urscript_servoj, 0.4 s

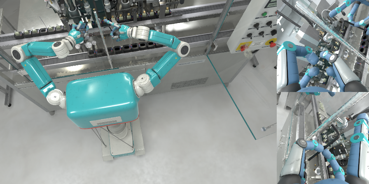R joints 77 76 -14 130 -77 58 -60, 343 -126 1341, 49 81 -31, 86 -51 1, 0, tips 0 -7 110, 87 0 116, 0 6 111, -79 0 120. L joints 114 53 -40 126 -113 78 -24, 344 7 1407, 75 -63 -18, -65 -75 -11, 6, tips 0 0 123, 19 0 91, 0 -20 91, -19 0 91. Torso joints 438. Camera -507 -191 2317, 40 -3 -92, -16 -99 -4
servoj([1.3521, 1.3256, -0.2468, 2.2742, -1.3494, 1.0178, -1.0488]) # right
rq_move(255) # right
set_thumb([0.000, -0.007, 0.110]) # right
set_index([0.087, 0.000, 0.116]) # right
set_middle([0.000, 0.006, 0.111]) # right
set_ring([-0.079, 0.000, 0.120]) # right
servoj([1.9970, 0.9263, -0.6967, 2.1947, -1.9668, 1.3660, -0.4209]) # left
rq_move(242) # left
set_thumb([0.000, 0.000, 0.123]) # left
set_index([0.019, 0.000, 0.091]) # left
set_middle([0.000, -0.020, 0.091]) # left
set_ring([-0.019, 0.000, 0.091]) # left
set_torso([0.438])

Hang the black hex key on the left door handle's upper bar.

servoj([1.4262, 1.2691, -0.3059, 2.1797, -1.3617, 1.0546, -1.0863]) # right
set_thumb([0.000, -0.004, 0.108]) # right
set_index([0.088, 0.000, 0.116]) # right
set_middle([0.000, 0.003, 0.110]) # right
servoj([2.0006, 0.9132, -0.7063, 2.1803, -1.9773, 1.3634, -0.4237]) # left
set_index([0.020, 0.000, 0.091]) # left
set_ring([-0.020, 0.000, 0.091]) # left
